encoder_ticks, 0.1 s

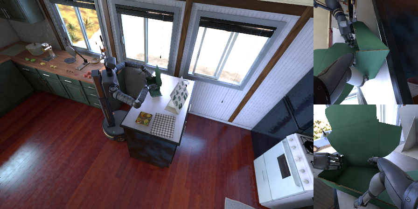R joints 90 50 -96 112 49 -27 100, 567 -35 73, 5 76 -65, 99 4 13, 96, tips 15 -24 116, 21 118 117, 4 118 118, -13 119 114, -29 118 91. L joints 70 54 -66 105 82 -42 -60, 616 160 50, 71 -4 -70, 2 100 -4, 10, tips 12 -38 122, 21 -63 124, 4 -63 124, -12 -61 122, -28 -63 109. Torso joints 614. Base. Camera 195 -1511 1327, 20 65 -73, 97 -25 4
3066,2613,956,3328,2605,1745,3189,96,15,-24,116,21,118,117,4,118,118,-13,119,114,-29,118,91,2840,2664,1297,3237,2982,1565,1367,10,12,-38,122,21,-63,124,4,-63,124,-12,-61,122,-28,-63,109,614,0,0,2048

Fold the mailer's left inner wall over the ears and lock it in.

3068,2607,943,3313,2635,1756,3180,96,15,-24,116,21,117,118,4,118,118,-22,112,118,-26,121,86,2850,2658,1301,3232,2989,1552,1367,0,17,-61,112,20,-51,120,4,-57,122,-13,-58,120,-28,-62,109,614,0,0,2048
